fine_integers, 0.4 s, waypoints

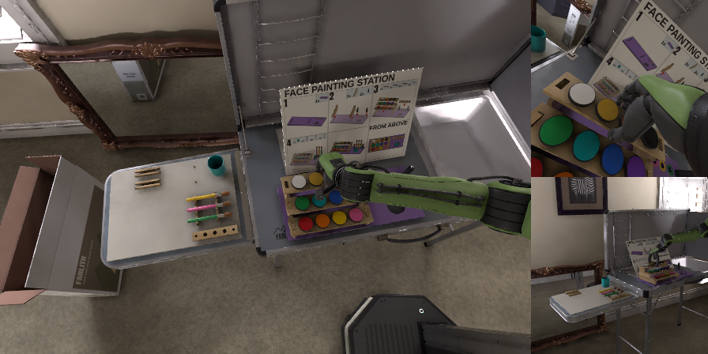R 441 -542 900, 0 -1 -100, 20 -98 1, 47, tips 15 15 124, 23 77 125, 6 78 125, -10 44 56. Base. Camera 590 -188 1691, 3 -41 -91, -100 -2 -2
44123,-54175,90048,31129,3144,-18,4742,1492,1508,12414,2330,7745,12506,580,7754,12484,-1008,4350,5582,0,0,0

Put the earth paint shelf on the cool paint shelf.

44067,-54220,89155,31209,3147,-17,3295,1686,3909,11908,2237,6485,12310,549,6592,12187,-1006,4354,5575,-7,0,5
